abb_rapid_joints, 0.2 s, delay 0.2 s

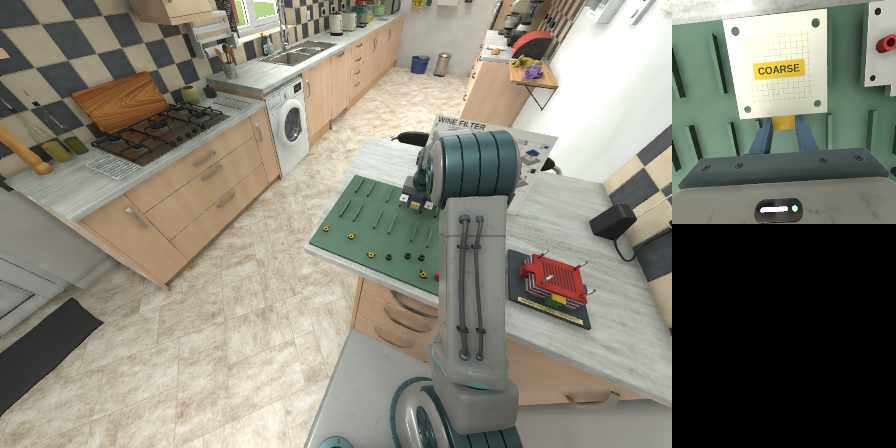R joints -30 40 -20 89 13 44 8, 642 165 87, 18 0 -98, -2 -100 0, 31. Torso joints 582. Base. Camera -6 182 669, 59 27 -76, 42 -91 0
MoveAbsJ [-30.3,39.6,-19.6,88.8,13.4,44.0,8.2], vmax, fine, tool0;
g_MoveTo 30.8;
Set_torso [581.6];
Set_base [0.0,0.0,0.0];

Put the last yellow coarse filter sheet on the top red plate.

MoveAbsJ [-22.5,31.4,-19.5,100.8,13.2,39.8,-1.8], vmax, fine, tool0;
g_MoveTo 15.2;
